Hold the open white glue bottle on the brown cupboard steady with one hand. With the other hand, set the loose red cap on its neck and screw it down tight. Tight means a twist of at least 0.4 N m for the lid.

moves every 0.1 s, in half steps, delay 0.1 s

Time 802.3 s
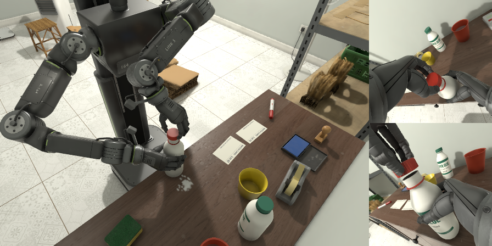C547 R491660362568538563568500427063t513502606i518579607m504576605r490577602l476578591e373635367 L490635361498600499410499544032t513481604i518437605m504437605r490443602l477441592e508570436

hold
hold
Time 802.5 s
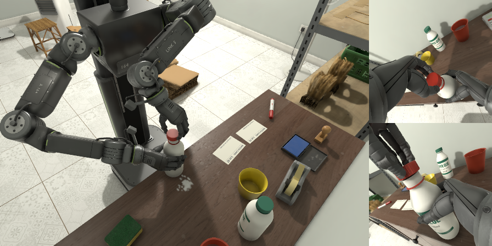C547 R491660362568538563568500427065t513501606i518581607m504576605r490577602l476578591e373635367 L490636362497600499410498544032t513481604i518437605m504437605r490443602l477441592e509572435

hold
hold
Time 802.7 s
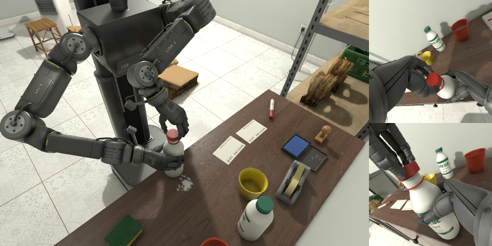C547 R491660362568538563568500427066t512499606i518582607m504575606r490576602l476578591e373635367 L489636362497600499410498544032t513481604i518437605m504437605r490443602l477441592e509572435

L504500504499500501500
L506504505496500502500e513510501
hold
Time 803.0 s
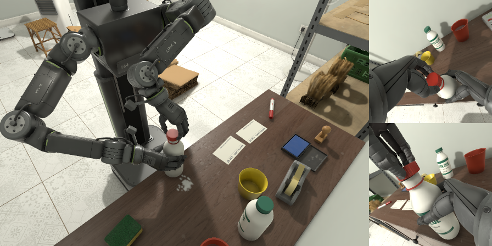C547 R491660362568538563568500427066t512499606i518582607m504575606r490576602l476578591e373635367 L490636362497600498410498544032t513481604i518437605m504437605r490443602l477441592e509572436

L504506504
L500508503
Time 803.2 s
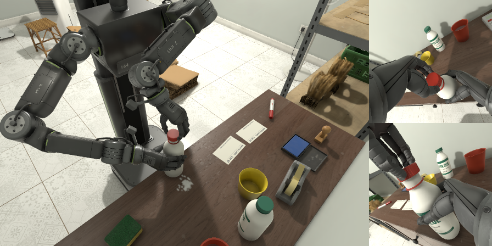C547 R491660362568538563568500427066t512500606i518582607m504575606r490576602l476578591e373635367 L490636362497600497410498544032t513482604i518437605m504438605r490443602l477441592e510572436

L500508503
Rt499529500i499490502m500490499r501493500 L500510503
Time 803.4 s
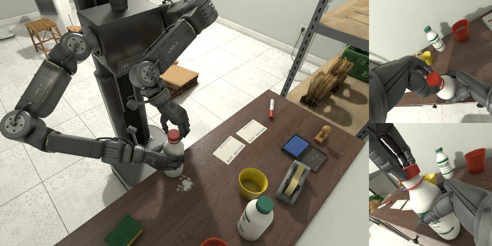C547 R491660362568538563568500427066t512500606i518582607m504575606r490576602l476578591e373635367 L490637362497600497410499544032t513482604i518437605m504438605r490443602l477441592e511573436

L500512503
L500514503
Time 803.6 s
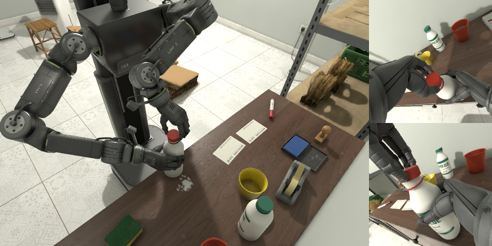C547 R491660362568538563568500427066t512500606i518582607m504575606r490576602l476578591e373635367 L490637362497600497410499544032t513482604i518437605m504438605r490443602l477441592e511573436

L499512501
L500506503
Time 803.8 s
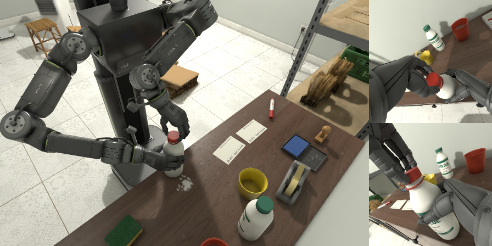C547 R491660362568538563568500427066t513500606i518582606m504575606r490576602l476578591e373635367 L490639362497600497410498544032t513482604i518438605m504438605r490443602l477441592e511574435

R500498503 L500498503
Lt504470489
